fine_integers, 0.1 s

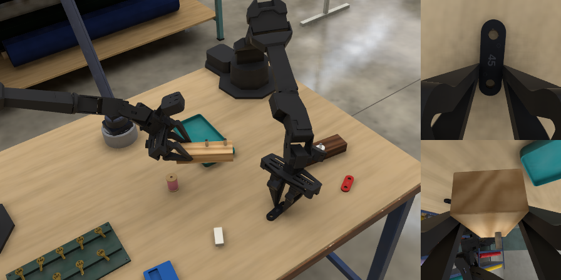R 292 51 914, 44 54 -71, -77 63 0, 45. L 509 154 813, 2 -25 -97, -100 -6 -1, 21. Camera 951 -354 1643, -60 43 -67, 63 77 -7
29189,5066,91389,-10292,21743,4260,4452,50897,15376,81305,21574,-20319,2780,2138

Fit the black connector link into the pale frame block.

29210,5086,91360,-10291,21745,4260,3451,50584,15516,82113,21461,-20395,2648,1138
